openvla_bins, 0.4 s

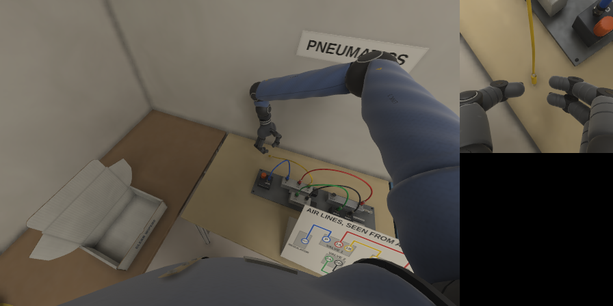R 235 -26 1056, 26 75 61, -87 45 -18, 36, tips 0 -30 159, 15 28 160, -15 28 160. Base. Camera 922, 0 -60 -80

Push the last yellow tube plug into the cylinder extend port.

126 143 152 111 126 95 60 128 128 128 128 128 128 128 128 128 128 128 128
